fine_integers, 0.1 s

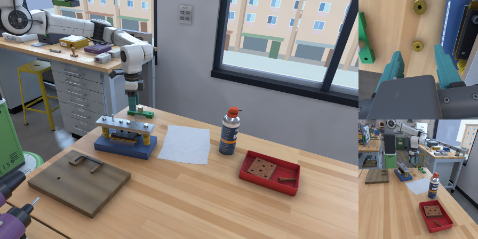R 734 160 134, 0 0 -100, 35 -94 0, 49. Base. Camera 1278 -690 667, -31 80 -51, 92 38 4
73429,16040,13436,30864,5607,1,4941,0,0,0

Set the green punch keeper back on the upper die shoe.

71216,22054,10700,31097,4120,-5,4941,-13,-4,2
